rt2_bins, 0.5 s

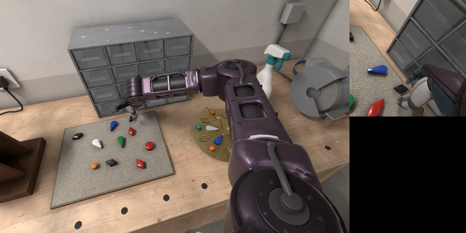R 566 -257 928, 0 0 -100, 98 -22 0, 22, tips 13 15 105, 13 64 106, 5 36 62, -9 34 56, -18 33 50. Base. Head -43 46. Camera 111 -57 1407, 51 -47 -72, -68 -73 0

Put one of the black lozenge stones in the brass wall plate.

0 127 129 128 128 128 128 184 128 128 128 128 128 128 128 128 128 128 128 128 128 128 128 128 128 128 128 128
